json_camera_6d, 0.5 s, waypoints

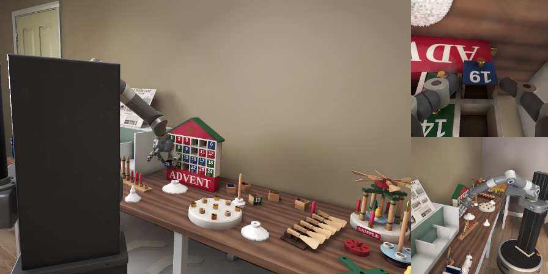R -213 141 1500, 12 79 61, -89 -19 41, 53, tips 0 -39 176, 30 118 163, 0 37 178, -30 118 163. Base. Camera 517, 5 -99 -16
{"arm": {"position": [-0.213, 0.141, 1.500], "rotation": [-0.441, 0.587, -0.679, -0.890, -0.188, 0.415], "gripper": 0.053, "thumb": [0.000, -0.039, 0.176], "index": [0.030, 0.118, 0.163], "middle": [0.000, 0.037, 0.178], "ring": [-0.030, 0.118, 0.163]}, "base": [0.000, 0.000, 0.000]}

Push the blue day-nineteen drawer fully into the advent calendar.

{"arm": {"position": [-0.239, 0.144, 1.472], "rotation": [-0.420, 0.591, -0.689, -0.901, -0.186, 0.391], "gripper": 0.053, "thumb": [0.000, -0.040, 0.176], "index": [0.030, 0.125, 0.157], "middle": [0.000, 0.037, 0.178], "ring": [-0.030, 0.126, 0.156]}, "base": [0.000, 0.000, 0.000]}
